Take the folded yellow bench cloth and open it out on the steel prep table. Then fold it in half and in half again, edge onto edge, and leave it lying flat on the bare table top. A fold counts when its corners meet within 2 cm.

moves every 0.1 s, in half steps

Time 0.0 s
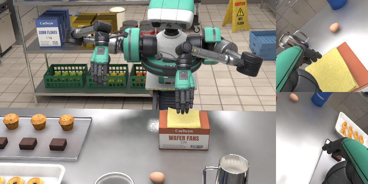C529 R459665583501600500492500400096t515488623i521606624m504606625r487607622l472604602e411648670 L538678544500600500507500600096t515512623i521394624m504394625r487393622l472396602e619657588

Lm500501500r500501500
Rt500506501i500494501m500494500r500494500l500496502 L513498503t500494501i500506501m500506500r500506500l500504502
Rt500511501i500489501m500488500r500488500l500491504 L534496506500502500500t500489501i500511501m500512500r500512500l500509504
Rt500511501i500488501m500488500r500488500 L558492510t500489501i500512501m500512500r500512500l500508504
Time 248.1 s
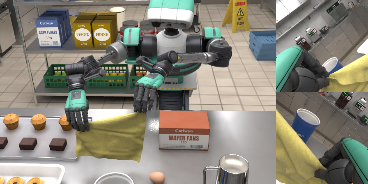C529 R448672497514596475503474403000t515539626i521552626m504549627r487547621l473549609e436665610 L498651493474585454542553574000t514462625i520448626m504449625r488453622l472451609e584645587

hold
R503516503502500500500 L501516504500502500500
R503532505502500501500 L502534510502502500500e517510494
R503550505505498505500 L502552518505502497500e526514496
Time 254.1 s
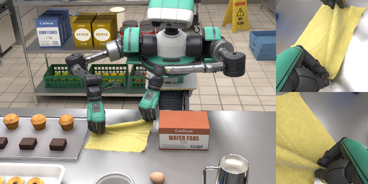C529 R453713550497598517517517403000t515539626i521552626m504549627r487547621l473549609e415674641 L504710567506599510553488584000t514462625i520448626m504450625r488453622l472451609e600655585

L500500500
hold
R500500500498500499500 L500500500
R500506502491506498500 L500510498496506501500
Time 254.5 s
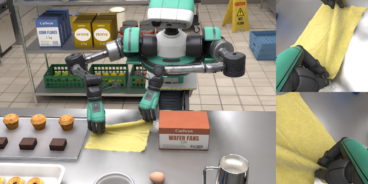C529 R453713550498599517517517403000t515539626i521552626m504549627r487547621l473549609e415674642 L504710567506599511553488584000t514462625i520448626m504450625r488453622l472451609e600655585

R499514504483512498500 L501518496493512504500
R499516506479514497500 L501516498491512506500
R501514506481512497500 L502510500489510507500
R501512504487508499500 L500504502491506506500
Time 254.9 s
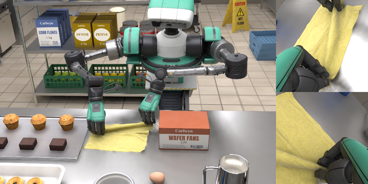C529 R453716551500600503508503400000t515539626i521552626m504549627r487547621l473549609e413672649 L504714566503600504560495580000t514462625i520448626m504450625r488453622l472451609e603658585

R500512502494504499500 L500504502
R500510500 L500504502499500502500
hold
L500502498
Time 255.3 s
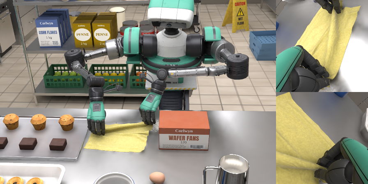C529 R453716551500600500506500400000t515539626i521552626m504549627r487547621l473549609e412672650 L504714567501600502561498580000t514462625i520448626m504450625r488453622l472451609e604658585

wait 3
R500508500
L500502498
R500506500
L500504500
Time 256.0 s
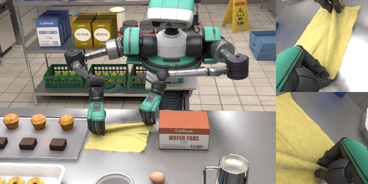C529 R453716551500600500506500400000t515539626i521552626m504549627r487547621l473549609e412672650 L504715567501600502560498580000t514462625i520448626m504450625r488453622l472451609e604659585

hold
hold
hold
R500500500500500500500
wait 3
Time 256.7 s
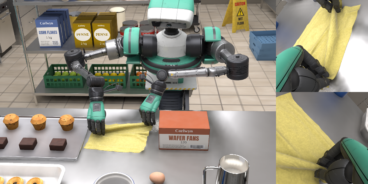C529 R453716551500600500506500400000t515539626i521552626m504549627r487547621l473549609e412672650 L504715567501600502560498580000t514462625i520448626m504450625r488453622l472451609e604659585

hold
R500500500
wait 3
R500504500 L500500502
R500506500t501506498i500499500m499504500r499509502l497508502 L503500503t501491497i500504499m500498500r499494501l499495501
R498506500502500500500t500483500i501521502m499520501r498522503l495524503 L505500505t501506499i501488502m500487501r499486501l498487501
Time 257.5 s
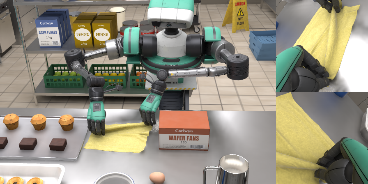C529 R453716551500600500506500400000t515539626i521553626m504550626r486552622l471553611e412672650 L505715567501600502560498580000t514461625i521448626m504448625r487450622l472449610e605659585

Rt500467499i500535500m500539500r500541501l499537500 L505500505t501516499i501481500m500479501r499477501l500476500
R500506500t500462499i499537499m501535500r501535499l501532498 L503500505t501520500i500479499m500484500r500483500
Ri499531496m502526497 L503500503t500515500m500488499r501491499l501489499
R500506502502500501500t500489499i499521495m501521496r501509498l502510497 L503500503i500494499r501493499l501494499
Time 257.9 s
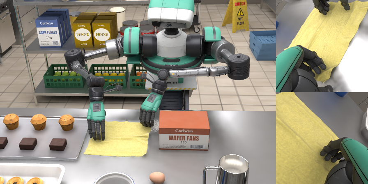C529 R453716551500600501506501400071t515503625i521591625m505587625r487590623l471588610e412672650 L506715568501600502560498580036t515479625i521427626m504429625r487431622l472428609e606659585

Ri500509497m501517496 L503500503
R500502502502500500500i500499501m500513498 L503498505l501497500
R500500500502500500500i500494502m500505499l501502499 L503498505
R500500500502500500500t501503500i500490502m499496502r500496500l501497501 L503498505
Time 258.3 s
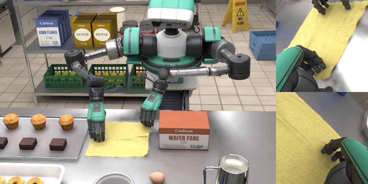C529 R453716551500600502506502400081t515502625i520594624m505602622r487592622l472592608e412672650 L506715569501600502560498580038t515480624i521427625m504427625r488426622l473424609e606659585

R500502502t501507500i500490501m499491503r500495500l500496501 L503500505
R500502502502500500500t501512500i500490501m499490503l500497501 L503500505
Ri500492500m500493501r500497500l500498500 L503500505
Rt500505500i500495500m500494501r500496500l500498499
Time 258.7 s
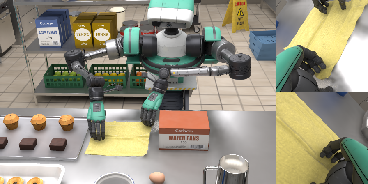C529 R453716551500600502506502400060t516513625i520584625m504592625r487587622l473586610e413672650 L507715570501600502560498580038t515480624i521427625m504427625r488426622l473424609e607659585

R499504502i500496500m500494500r500494500l499496499
R499504504i501497500m500494500r500493500l499496499
Rl499497499 L500500500
Ri500498500m500497501r500496500l500498500
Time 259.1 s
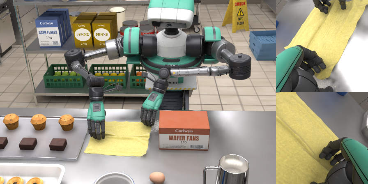C529 R453716551500600502506502400056t516513625i521581625m504586625r487580622l472581609e412672650 L507715570501600502560498580038t515480624i521427625m504427625r488426622l473424609e607659585

R500504502m500498501l500498500
Rm500498501r500498500l500498500
Ri500499500r500498500
R501504504i500499500m500498500
Rl500499500
Ri500499500
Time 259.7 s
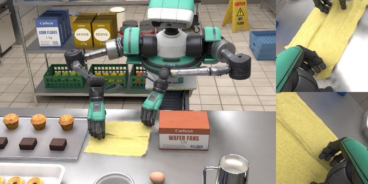C529 R453716552500600502506502400054t516513625i521579625m504584625r487577622l472578609e412672650 L507715570501600502560498580038t515480624i521427625m504427625r488426622l473424609e607659585

R500502502r500499500 L500498500
R500490502 L500486500
R500474502 L500470500
R500448500t499497499i500505500r500508500l500508500 L500448500
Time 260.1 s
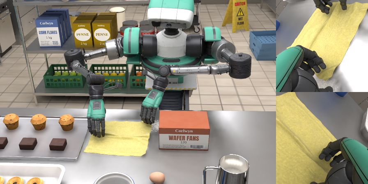C529 R453712552500600503506503400053t516513625i521579625m504584625r487576622l472578609e412671650 L507711570501600502560498580038t515480624i521427625m504427625r488426622l473424609e607658585

R498434500t499492499i500510500m500505500r500514500l500512500 L500434500
R500452500t499490500i500512500m500508500r500515500l500513499 L500454500
Rt500492500 L500482500
R500498500l500503499 Le498494500
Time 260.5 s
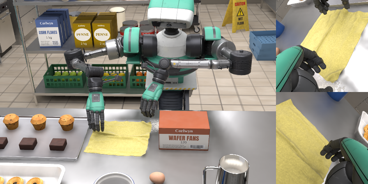C529 R454704552500600503506503400072t515504624i521590625m504590625r487591622l472592608e412670649 L507703570501600502560498580038t515480624i521427625m504427625r488426622l473424609e607654586

hold
hold
R500496498t500504500i500497500m500497500r500498500l501497501 L495490489498494500500t500497500i500503500m500502500r500503500l500503500
R497494495500502500500t500510500i500491500m500491500r500493500l501492501 L490480476498486500500i500501500m500501500r500505500l500505500
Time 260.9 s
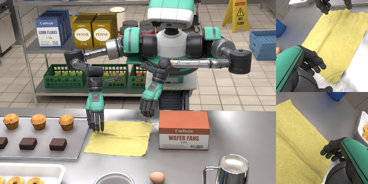C529 R453704552500600503506503400071t515504624i521590625m504590625r487591622l472591608e412670649 L506702569501600501558499581036t515479624i521428625m504428625r488428622l473426609e607653586

R492490492498504500500t500513500i500487500m500488500r500489500l500488501 L485472463498476500500t500493499i500503499m500501500
R489488490498504500500t500512500i500487500m500488500r500489500l500488500 L480468453498470500500t500496500i500503500m500504500
R489486490498504500500t500511500i500488500m500488500r500488500l500489500 L480476443498468500500i500502500m500501500e456482498
R490484492498506500500t500509500i500489500m500488500r500488500l500490500 L480488437498470500500t500501500m500501500e456488498
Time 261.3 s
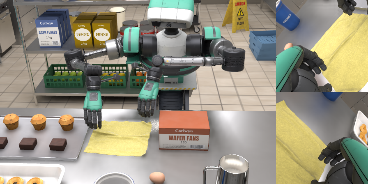C529 R451701550500600501503501400041t515519624i521574625m504575625r487577622l473576609e413670648 L502696558500600500539499592029t515474624i521431625m504430625r488431622l473429609e599650585

R490484492498506500500t500508500i500495500m500495500r500494499l500495500 L483500430498470500500t500499500i500501500m500501500e456498498
R491488490498504500500t500502500i500496500m500496500r500494499l500497500 L485510432498470500500t500494499i500503500m500502500e454506499
R492488492498504500500t500503500m500498500l500499500 L490512443498476500500t500499500i500501500m501500500e465506500
R495490495t500501500m500499500 L492510459498484500500t500495499i500503499m500501499
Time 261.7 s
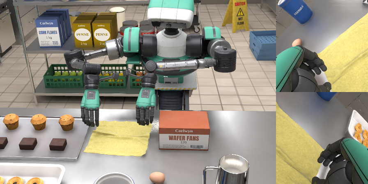C529 R449699548500600500500500400030t515524624i521568625m504569625r487569621l473571609e413670647 L500698544500600500521500598025t515472624i521432625m504431625r488431622l473429609e590650585

Rt500506499i500496500m500498500 L497504478498490500500t500503501i500499500m500501500
Rt500501500i500499500m500500501
Ri500501500m500499500 Lm500500501
hold
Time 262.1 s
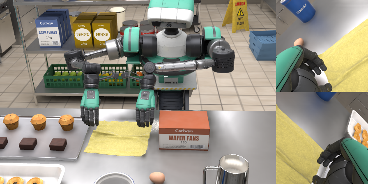C529 R449698548500600500500500400027t515526624i521568625m504568625r487569621l472571609e413670646 L499698543500600500518500598027t515474625i521432625m504432625r488431622l473429609e588650585

R500504500 L500504500
R502526501496500501500 L503526495498502500500
R505550503494500501500 L506550492496504501500
R505562505 L505562495
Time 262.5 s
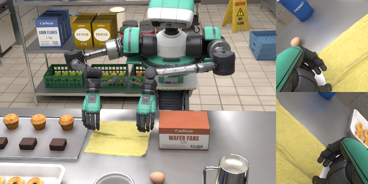C529 R450706548499600498500498400028t515526624i521569625m504568625r487569621l472571609e413671648 L500705542500600498520502598027t515474625i521432625m504431626r488431622l473429609e589653585

R502558501498500499500 L503560497
R500546500 L500546500e498516499
R500532502 L500532502
R500520502 L500518500
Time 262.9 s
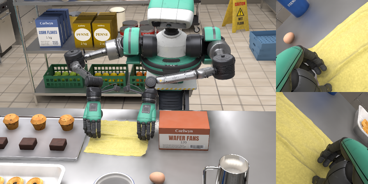C529 R450714548500600497499497400028t515525624i521569625m504568625r487569621l472571609e412672650 L500714541500600498520502598027t515474625i521432625m504431626r488431622l473429609e589657584

R500510500 L500512500
R500506500 L500506500
R500506500 L500504500
hold
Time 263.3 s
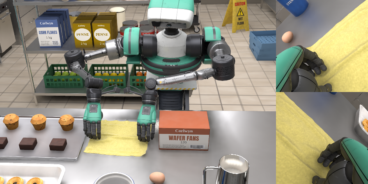C529 R450716548500600497499497400028t515525624i521569625m504568625r487569621l472571609e413673650 L500716541500600498520502598027t515474625i521432625m504431626r488431622l473429609e589658584

R500502502 L500502502t500501500
hold
hold
R500504500 L500504500
R500506500 Lt499502500
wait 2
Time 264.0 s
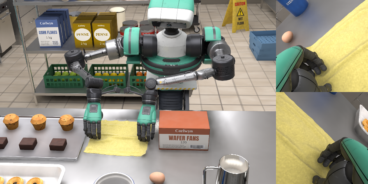C529 R450716548500600497499497400027t515526624i521569625m504568625r487569621l472571609e413673650 L500716542499600498520502598027t515474624i521432625m504431626r488431622l473429609e589659584

Rt501498501
hold
Lt500502500
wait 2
R500508500502500501500 L500506498502500500500t500502500
R500510500504500501500 L500508498504500499500
Rt501497500
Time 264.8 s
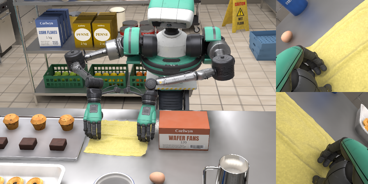C529 R450716548499600499500499400027t515526624i521569625m504568625r487569621l472571609e413673649 L500716541500600499520501598028t515475624i521432625m504432625r488431622l473429609e588659584

Lr500502500l500502500
Lt501496500i500502500m500501500r500506500l500506500
R500508500 Lt501491498i500504499m500502499
Lt501490498i500505499
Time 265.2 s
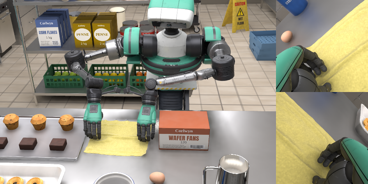C529 R450716548499600499500499400028t515526624i521568625m504568625r487569621l472571609e413673649 L500716541500600499520501598024t515472624i521434625m504433625r488436622l472434609e588659584

Rt501497501i501500500 Lt500493499m500502500r500502500l500502500
Lt500500501i500501500
Rt502497501 Lt500503501i500499501r500501500l500502500
Li500499501r500502500l500502500
Lt500503501m500500501r500502500l500502500
Rt501503500i500496500m500496500r500496500l500496500 Lt500499500i500501500m500501500
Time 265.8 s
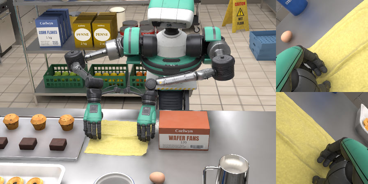C529 R450716548499600499500499400028t515526624i522568625m504568625r487569621l472571609e413673649 L500716541500600499520501598018t516469623i521437625m504435625r488439622l472437609e588659584

R500510500t500504500m500495500l500495500 L500510502t500494499i500503500m500503500r500501500l500501500
R500512500i499496500r500496500l500495500 L500512502500500500500t500492498i500504499r500501500l500501500
R498512500498500500500t500504500i499495500m500495500r500496500l500495500 Li500504499m500503500r500502500l500502500
Rt501505500m500495500r500496500l500495500 L500510500500500498500t500495499m500502500
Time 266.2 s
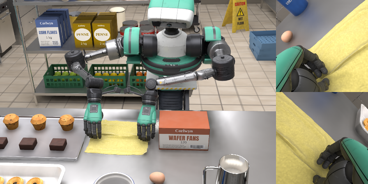C529 R450716548499600498500498400021t514528624i521564625m504563625r487564621l472566609e413673649 L500716542499600498520502598007t516462622i521441624m504439624r488440622l472439609e589659584

R498512499i500495500m500495500r500496500l500495500 Li500502500r500502500l500502500
R500512498498502499500t501505500i500495500m500495500r500496500l500494500 L500508498500502500500
Rt500505500i500495500m500495500r500496500l500494500 Lt500498500m500501501r500502500l500502500
R500512498498500500500t501506500i500495500m500495500r500496500l500494500 L500508500498500500500i500501501
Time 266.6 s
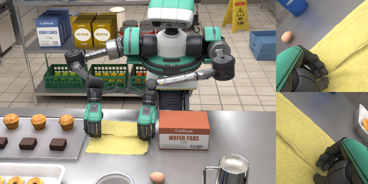C529 R450716548500600497499497400012t514531625i521558625m504556625r487559621l472559609e413673650 L500717541499600497520503598003t516460622i521443623m504441624r488442622l472441609e589659584

Rt501506500i500495500m500495500r500496500l500494500 Li500501500r500502500
R498512499498500500500t501506500i500495500m500495500r500496500l500494500 Lt500498499i500502500m500501500r500502500l500502500
R498514499498500499500t501507500i500494500m500495500r500495500l501494500 L500510500500500500500t500497499m500502500r500502500
Rt501507500i500494499m500495500r500495500 Li500502500
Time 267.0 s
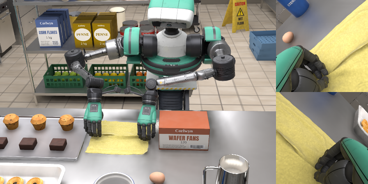C529 R450716548500600495499495400001t514536625i521552626m504550626r487554621l472551610e412672651 L500717541499600495520505598000t516459622i521444624m504443624r488445622l472443609e589659584

Rt501507500i500495499m500496500r500495500
R498508499t501508499i500496499r500495500 L500504498r500501500l500501500
R497496497500500500500i500499500r500496500 L500492498i500502499
R497480497t501509497i500496498m500497498 L500474498m500501500
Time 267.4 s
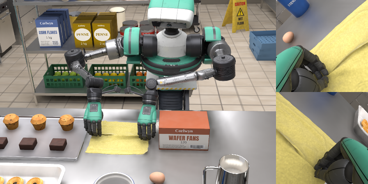C529 R450715548500600496499496400000t515539626i521550626m504548626r487548622l473549609e412672651 L500716541499600495520505598000t516458622i521444624m504444624r488446622l472444609e590659584

R500456498t501513496i499493498m501496498 L500452498i500503499
R500450502t502514495i499492497m501496498 L500450502e499470502
R500468502 L500468502e500480502
Rm500496498 Lt500497499
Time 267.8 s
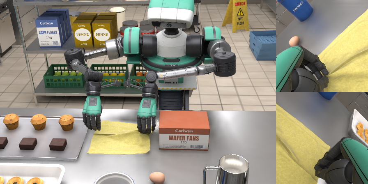C529 R450707548500600495499495400000t514542625i521550625m504547626r487547621l473549609e412671650 L500707541499600495520505598000t516459622i521444624m504444624r488446622l472444609e590654585

Rt502513495
Rt501501500i500501500m500503500r500504500l500504500 Lr500501500
L500500500
hold
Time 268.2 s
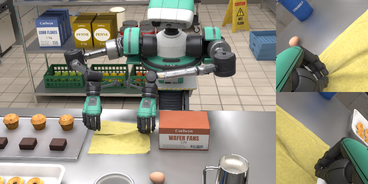C529 R450707548500600495499495400000t514541625i521551626m504549626r487550621l473552609e412671650 L500708541499600496520504598000t516459622i521444624m504444624r488447622l472444609e590655584

Rt501504499i500498499m500500499
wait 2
Rt501504498i499497499
Ll501501500
hold
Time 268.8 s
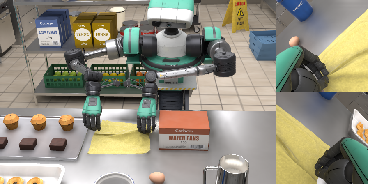C529 R450707548500600495499495400000t515542624i521552626m504550625r487551621l473553609e412671650 L500708541499600496520505598000t516459622i521444624m504444624r488447622l472444609e590655584

Rt501505499i500496499
hold
Ri500497499 L500504500
R501502498506500501500t501499500i500502500m500505501r500505501l499505500 L500518500504500499500
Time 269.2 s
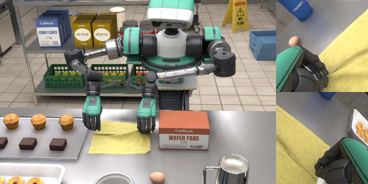C529 R450708548500600496499496400000t514542625i521552626m504550625r487551621l473553609e412671650 L500708541499600496520504598000t516459622i521444624m504444624r488447622l473445609e590655584

R501504498511500501500t501489500i500512501m500512501r500512501l499509500 L500532502508500498500
R501508498t500483500i500512499m500516501r500515500l500513500 L500534500
R500508498t500484499i500517500m500513499r501510499l500514500 L500526500
Ri500510499m500509499r500509499 L500512502
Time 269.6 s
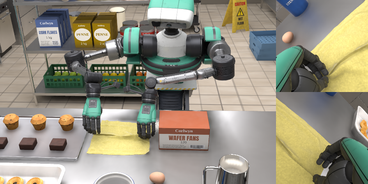C529 R450709548499600500499500400024t515527624i521566626m504566625r488565621l472568610e413672648 L500715541500600499520501598000t516459622i521444624m504444624r488447622l473445609e589658584

Rt500496500r500505500l500506500
L502500500
hold
hold
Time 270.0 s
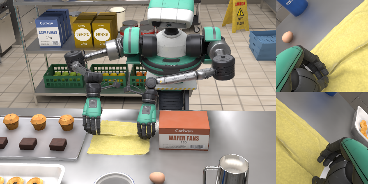C529 R450709548499600500499500400030t515524625i521570625m504569625r487570622l472571610e413672648 L500715541500600499520501598000t516459622i521444624m504444624r488447622l473445609e589658584

L500500500502500500500
R500504500502500500500 L500500500502498500500t500499500i499501500m500499500r500498500l499498500
R500508500 L500502500502498500500t500507502i500494501m500493501r500491500l499492501
R502514500 L500504500t500515502i500488501m500488501r500486500l499486500
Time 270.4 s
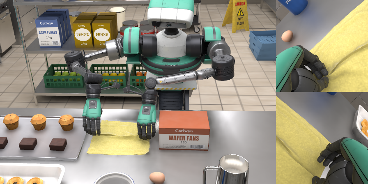C529 R450710548500600501499501400030t515524625i521570625m504569625r487570622l472571610e413673647 L500715541500600500519500598005t515461623i521442624m504441624r488442622l472441610e589659584

R502516501 Lt500517502i500487501m500488501r500489499l500489500
R500516502 Lr500490500l500490499
R500516502 Lm500496500l501494500
R500516500
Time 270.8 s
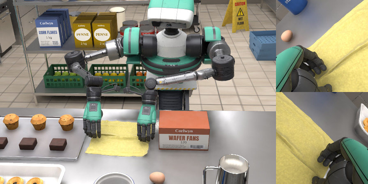C529 R450714548500600501499501400030t515524625i521570625m504569625r487570622l472571610e413673648 L500716541500600500519500598030t515476624i521431625m504430625r488430622l472428609e588659584

R500514500 L500502500i500499500
R500510500
R500508502 L500502500
R500506502 L500502500
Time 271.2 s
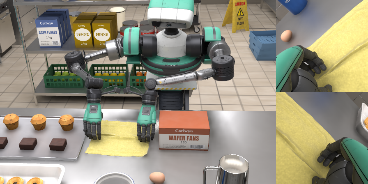C529 R450716548500600500499500400030t515524625i521570625m504569625r487570622l472571610e413674648 L500716541500600500519500598031t515476624i521430625m504430625r488430622l473427609e588659584

hold
L500502500
hold
Ri499499500
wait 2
L500496500
Rt501499499 L500492500
